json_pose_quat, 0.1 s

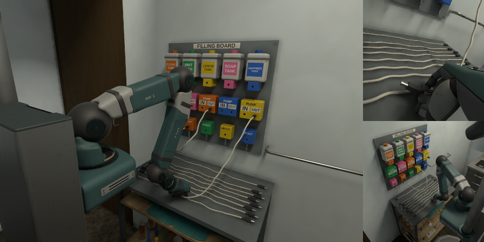R 411 -78 4, 26 27 -93, 72 -69 0, 0, tips 18 38 104, 19 54 106, 6 44 67. Base. Camera -251 -489 591, 82 50 -28, 53 -85 3
{"arm": {"position": [0.411, -0.078, 0.004], "rotation": [0.075, -0.904, -0.384, -0.174], "gripper": 0.000, "thumb": [0.018, 0.038, 0.104], "index": [0.019, 0.054, 0.106], "middle": [0.006, 0.044, 0.067]}, "base": [0.000, 0.000, 0.000]}

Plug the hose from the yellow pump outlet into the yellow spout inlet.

{"arm": {"position": [0.409, -0.078, 0.027], "rotation": [0.078, -0.905, -0.381, -0.171], "thumb": [0.019, 0.050, 0.099], "index": [0.021, 0.041, 0.099], "middle": [0.006, 0.044, 0.064]}}
